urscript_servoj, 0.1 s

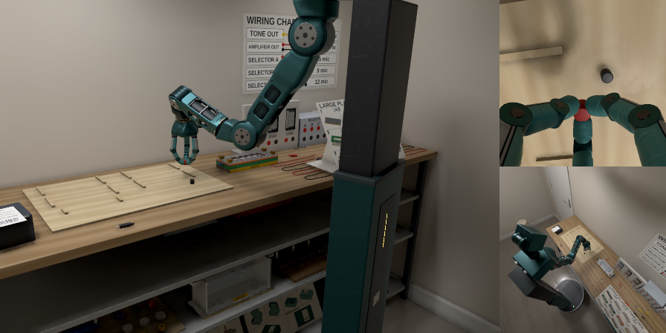R joints -10 26 91 -35 -95 -128, 548 23 89, 0 0 -100, -61 79 0, 8, tips 0 -12 151, 10 6 152, -11 7 152. Torso joints 744. Base. Camera -476 1026 503, 57 -77 -29, -80 -60 2
servoj([-0.1814, 0.4600, 1.5954, -0.6069, -1.6637, -2.2271])
rq_move(241)
set_thumb([0.000, -0.012, 0.151])
set_index([0.010, 0.006, 0.152])
set_middle([-0.011, 0.007, 0.152])
set_torso([0.744])
set_base([0.000, 0.000, 0.0000])

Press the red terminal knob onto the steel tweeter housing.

servoj([-0.0703, 0.4522, 1.6065, -0.6506, -1.7255, -2.1559])
rq_move(196)
set_thumb([0.000, 0.018, 0.130])
set_index([-0.027, -0.015, 0.116])
set_middle([0.025, -0.014, 0.118])
